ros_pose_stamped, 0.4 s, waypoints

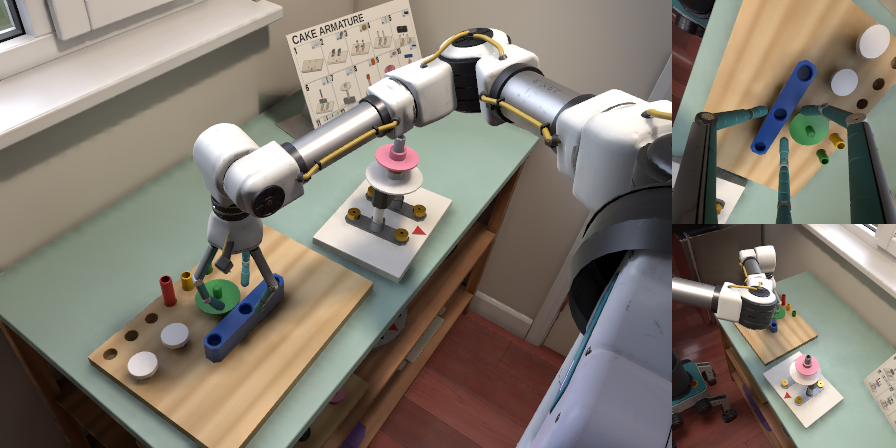R 525 -142 86, 0 0 -100, 100 5 0, 58, tips 0 -35 200, 31 18 200, -30 18 200. Base. Camera 86 277 830, 39 -62 -69, -81 -58 7
pose: {position: {x: 0.5249, y: -0.1415, z: 0.0864}, orientation: {x: 0.691, y: 0.723, z: -0.002, w: 0.001}}
gripper: {position: 0.0575}
thumb: {thumb_x: 0.0000, thumb_y: -0.0354, thumb_z: 0.1996}
index: {index_x: 0.0306, index_y: 0.0176, index_z: 0.1996}
middle: {middle_x: -0.0301, middle_y: 0.0176, middle_z: 0.1997}
base: {forward: 0.0000, left: 0.0000, turn_left: 0.000}

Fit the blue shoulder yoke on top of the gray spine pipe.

pose: {position: {x: 0.5240, y: -0.1418, z: 0.0564}, orientation: {x: 0.691, y: 0.723, z: -0.002, w: 0.000}}
gripper: {position: 0.0580}
thumb: {thumb_x: 0.0000, thumb_y: -0.0350, thumb_z: 0.1996}
index: {index_x: 0.0301, index_y: 0.0174, index_z: 0.1996}
middle: {middle_x: -0.0297, middle_y: 0.0174, middle_z: 0.1997}
